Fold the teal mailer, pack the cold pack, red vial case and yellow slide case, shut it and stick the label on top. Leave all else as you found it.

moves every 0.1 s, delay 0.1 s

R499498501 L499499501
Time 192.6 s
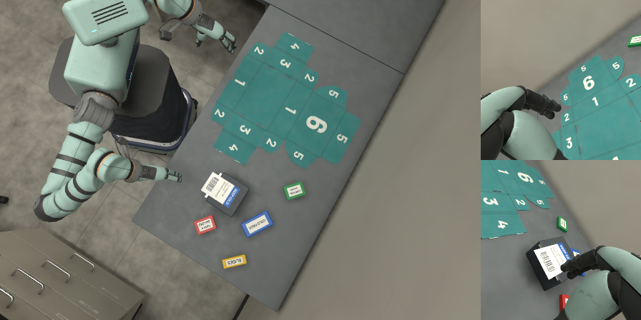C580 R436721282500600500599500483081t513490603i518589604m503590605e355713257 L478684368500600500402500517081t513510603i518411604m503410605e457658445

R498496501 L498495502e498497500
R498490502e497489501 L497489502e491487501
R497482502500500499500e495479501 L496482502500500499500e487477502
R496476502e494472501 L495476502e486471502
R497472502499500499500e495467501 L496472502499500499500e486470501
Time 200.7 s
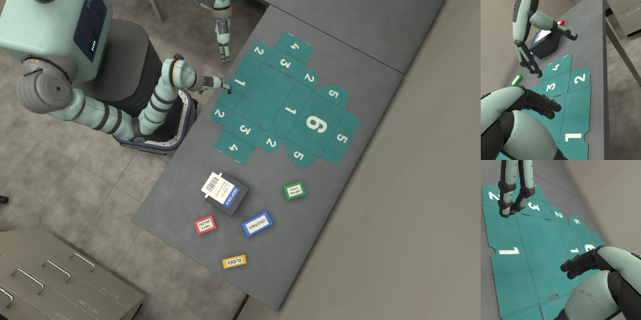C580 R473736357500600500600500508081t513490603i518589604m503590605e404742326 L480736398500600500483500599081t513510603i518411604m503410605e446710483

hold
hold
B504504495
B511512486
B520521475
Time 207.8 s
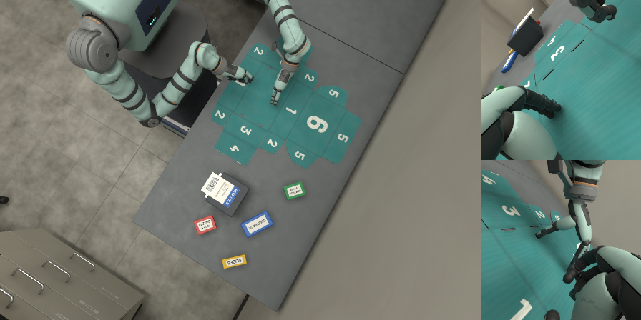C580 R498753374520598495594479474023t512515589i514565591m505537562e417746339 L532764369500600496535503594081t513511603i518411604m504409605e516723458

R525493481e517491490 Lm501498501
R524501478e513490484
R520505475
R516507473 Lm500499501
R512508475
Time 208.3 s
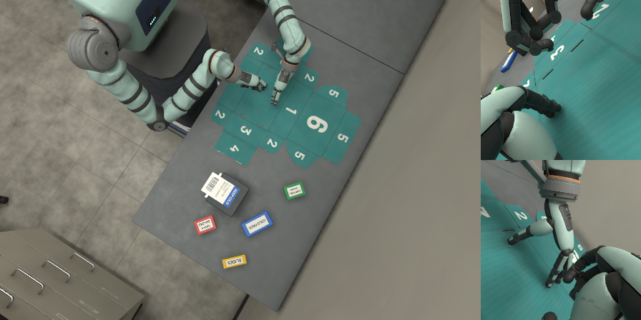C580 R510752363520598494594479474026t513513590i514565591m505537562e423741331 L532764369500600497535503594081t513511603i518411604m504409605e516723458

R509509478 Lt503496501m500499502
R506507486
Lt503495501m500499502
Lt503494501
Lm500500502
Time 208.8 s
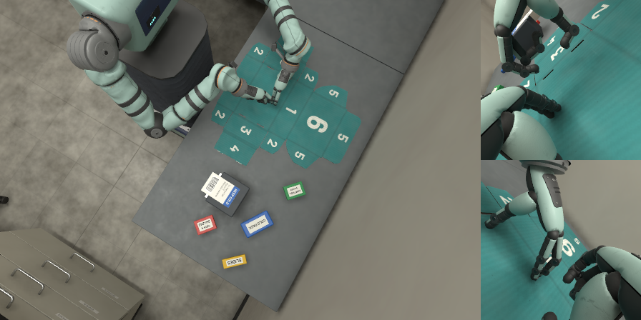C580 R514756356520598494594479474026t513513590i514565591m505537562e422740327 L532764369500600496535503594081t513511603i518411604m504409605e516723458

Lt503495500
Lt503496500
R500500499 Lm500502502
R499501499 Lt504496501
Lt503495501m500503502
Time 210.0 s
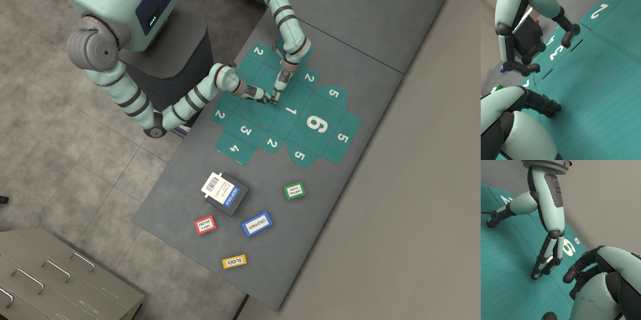C580 R513756356520598494594479474026t513513590i514565591m505537562e422740327 L532764369500600497535503594081t513511602i518411604m503409605e516723458

hold
hold
Lm500506503
hold
hold
Lm500507503
hold
hold
hold
Lm500508502
hold
hold
hold
Lm500508503
hold
Lm500509503
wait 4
Lm501510503
hold
Lt503494501
hold
hold
Lm500511503
hold
hold
hold
Lm500512503
R500497499
R500480500
R497461503e513496504
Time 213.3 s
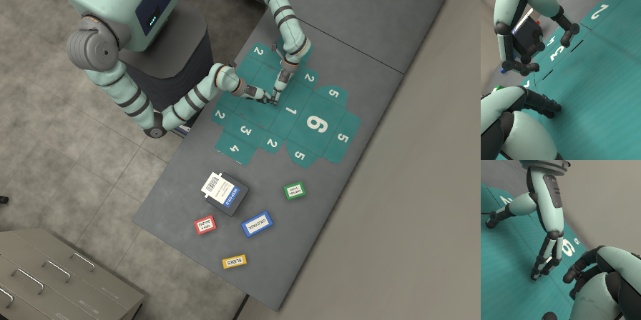C580 R513752356520598495594479474026t513513590i514565591m505537562e423740328 L532764369500600496535503593081t513511602i518411604m503410605e516723458

R487461512
R476472522
R468484529e494514525 Lt502494501
R465495532e491511517 Lm500512504
R464503533500499501500e487510515
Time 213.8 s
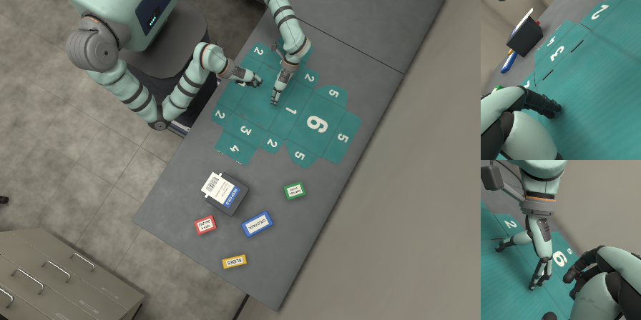C580 R500739368521598494594478474026t513513590i514565591m505537562e423743336 L532764369500600496535503593081t513511602i518411604m503410605e516723458

R465510532500499501500e482512517
R474525524e476510508
R485540513
R493548505 Lm501513502
R498548501
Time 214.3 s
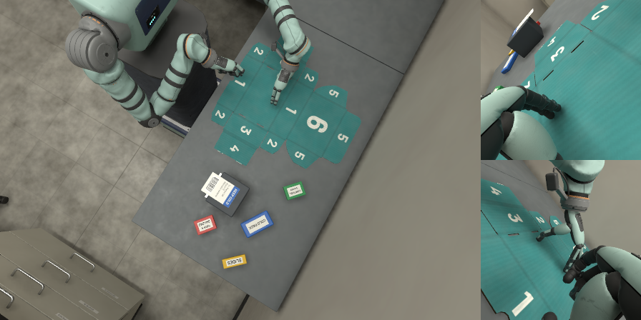C580 R488755379521598494594478475026t513513590i514565591m505537562e411747336 L532764369500600496535504593081t513511602i518411604m503410606e515723458

R500531499e495496486
R501511499
hold
Lt502494501m501512502
hold
hold
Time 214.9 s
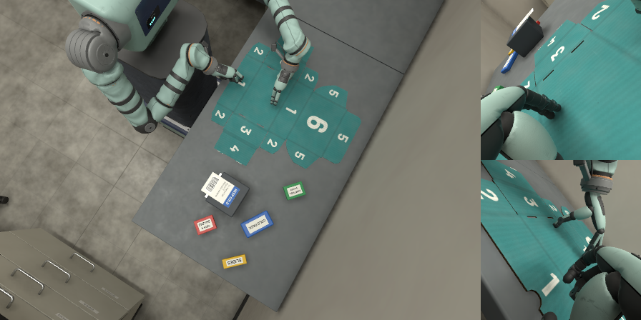C580 R488763379520598495594479475026t513513590i514565591m505537562e410746333 L532764368500600496535503594081t514511602i518411604m503410605e516723458

hold
R501499500
hold
R501499499
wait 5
Lt502494502
hold
hold
hold
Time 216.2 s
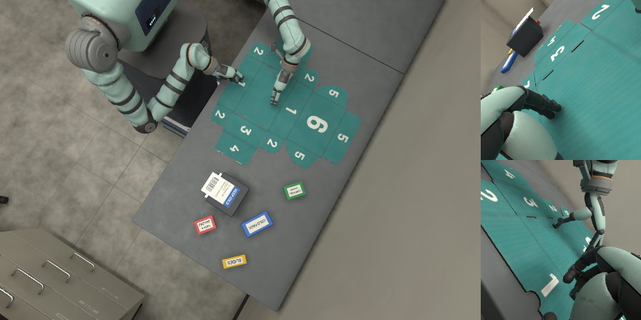C580 R488763379520598495594479475026t513513590i514565591m505537562e410746333 L532764368500600497535503594081t513511602i518411604m503411605e516723458

Lm501511503
hold
Lt502493501
Lt502494501m501511503
Lm501511503
Lt501495500
hold
hold
hold
hold
hold
Lt502495501
hold
hold
hold
Lm501512503
hold
Lt501494502
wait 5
Lm501511502
Lt501494501
Lt501495501
hold
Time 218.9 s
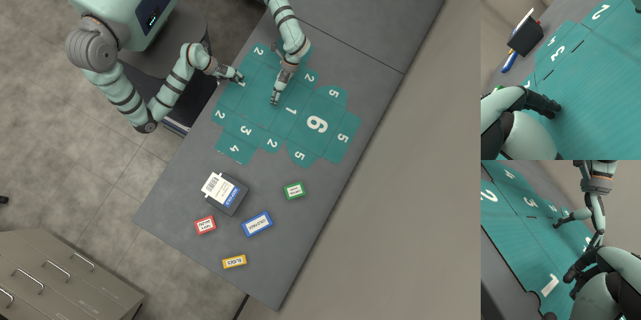C580 R488763379520598495594479475026t513513590i514565591m505537562e410746333 L532764368500600497535503594081t513511602i518411604m503411605e516723458

R501501500
R503507498
R506511497
R509508495
R511503493
R510500494
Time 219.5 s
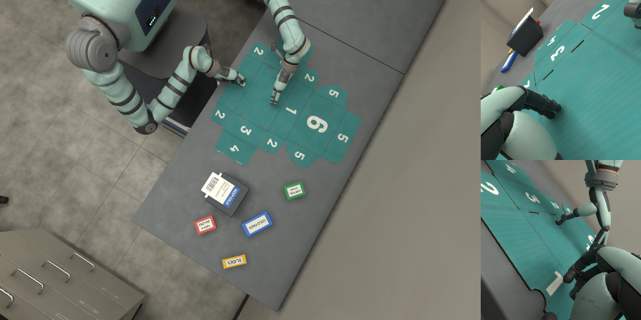C580 R491767378520598495595479475028t514511591i514565591m505537562e412745331 L532764368500600497535503594081t513511602i518411604m503411605e516723458

R509499494t499503500 Lm502511503
R508495495t498505499
R508489495t497507498
R509482495t497509497e509497498 Lt503495501
R513477493t496511496e513496499 Lm503511503
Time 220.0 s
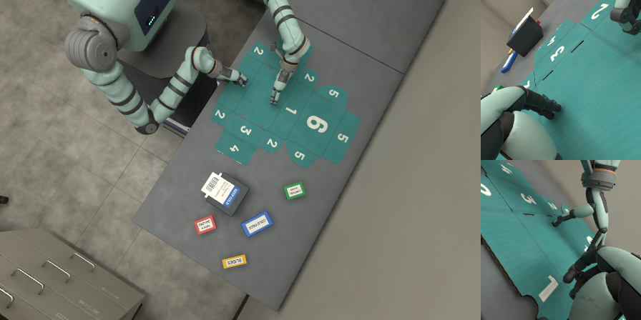C580 R492763377520598495595480475032t516507593i514565591m505537562e414744331 L532764369500600496535503594081t512510602i518411604m502410605e515723458

R518476490t496512495
R523477487t496513494
R527481485 Lt507496501m505511502
R530488483t497509495 Lm505511502
R530499478e516487484 Lt509497501m505510502
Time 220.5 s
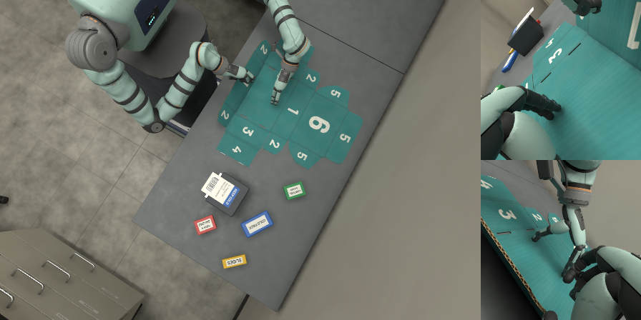C580 R502750371520598495595479475020t513519587i514565591m505537562e423741332 L532764369501600496535503594081t509509602i518411604m503412605e515723458

R528506475t500501499e511485478
R523511472t500497501
R517513471 Lm502508502
R512510474t499494503
R509509479t499494502 Lm501507503
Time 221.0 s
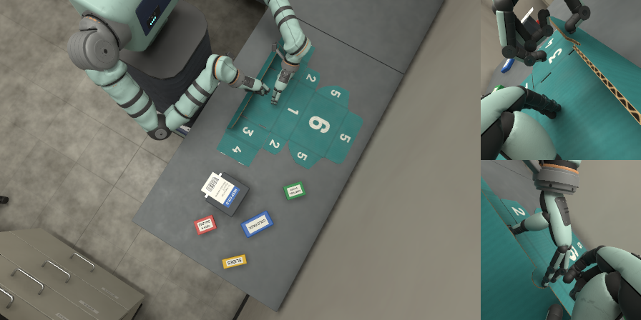C580 R512753360520598495595480475019t514519587i514565591m505537562e425735322 L532764368500600496535503594081t511509602i518411604m506413605e516723458

R505506487t499494502 Lm501506503
Rt500495501 Lm500506503
Rt500496501
Rt501497501 Lm500505502
Lt508497501m499505502
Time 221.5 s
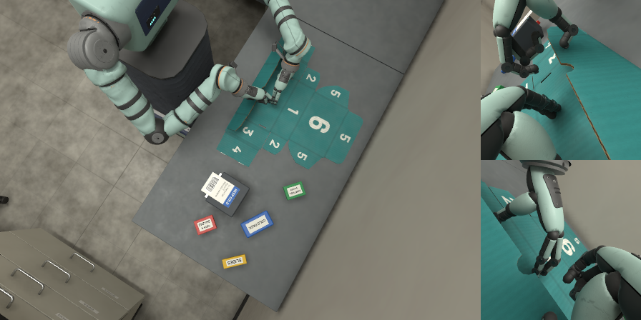C580 R514755355520598494594479475027t514512590i514565591m505537562e425734320 L532764368500600496535503593081t510509602i518411604m505412606e516723458

Rt502500500 Lm499504502
hold
Rt502501500 Lm499503502
Rt502501500
Rt502501500 Lm499502502
hold
Rt501501499 Lm499501502
Rt501501499
Rt500502499 Lm498501502
Lm498500502
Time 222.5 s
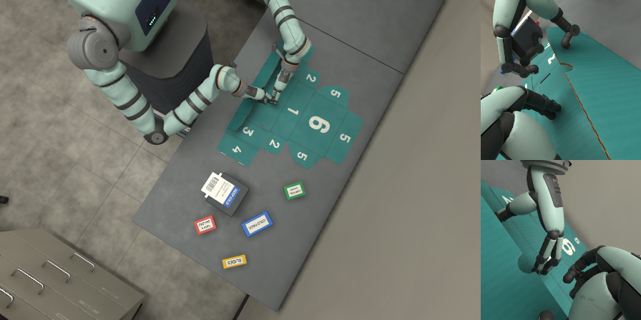C580 R514755355520598495594479475025t517513590i514565591m505537562e425734320 L532764369500600496536503593081t510509603i518411604m504412605e516723458

hold
Rt499501500
Lm498499502
hold
hold
Rt499500500 Lm498499501
Lm498498501
Rt498500500
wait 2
Lm498497501
hold
Rt498501500
Lt509498501
hold
Rt499500500 Lm497496500
Rt499500500
Rt498500500
hold
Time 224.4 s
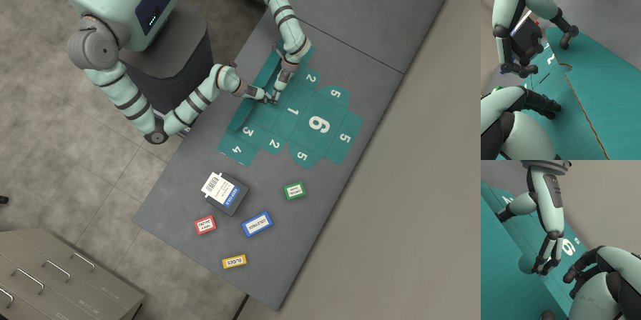C580 R514755355520598495594479475026t516513590i514565591m505537562e425734320 L532764369501600497536503593081t510508603i518411604m504412605e516723457

Lm497495501
Lt510498500
hold
Lm497495501
hold
R499499497500497500500 Lt509498501m497495501
R494495494500490500500
